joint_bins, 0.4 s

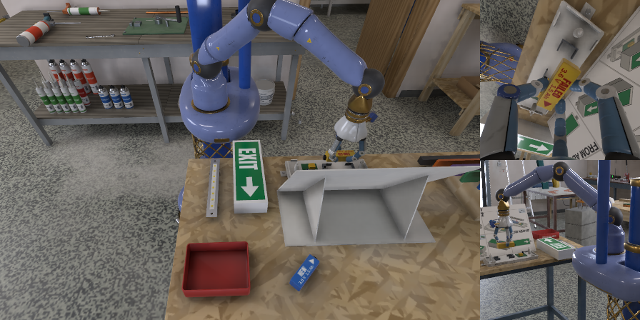R joints -42 43 11 76 -9 62 57, 427 417 99, 0 -1 -100, 100 -4 0, 35, tips 0 -29 146, 20 13 145, -20 13 145. Torso joints 491. Base. Camera 1011 53 691, -70 5 -71, 7 100 -1

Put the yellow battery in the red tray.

156 97 125 168 128 114 102 37 128 128 128 129 128 128 127 128 128 128 128 128 128
